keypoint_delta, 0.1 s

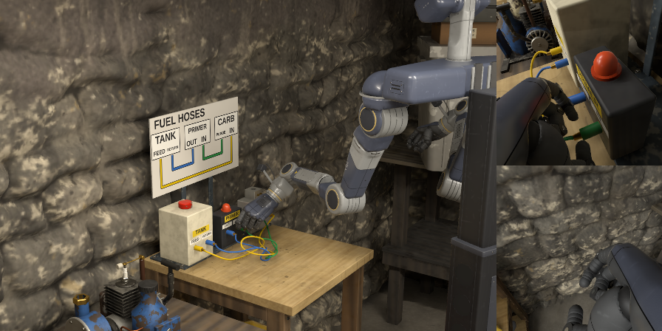R 568 646 2409, -59 79 -17, -27 1 96, 13, tips 18 27 106, 18 67 108, 6 44 74, -10 40 66, -21 39 59. L -18 846 2186, -40 89 21, 61 8 79, 15, tips 17 -26 106, 17 -68 107, 6 -43 69, -10 -40 59, -22 -39 54. Base. Camera 907, 0 28 96, 100 0 0

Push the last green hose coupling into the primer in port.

R500500500502500495500500504i500500500m500500499r500500500l500500500 L523482473499494515499495527t500499500i500501501m500500505r499500503l500500502 B500500500
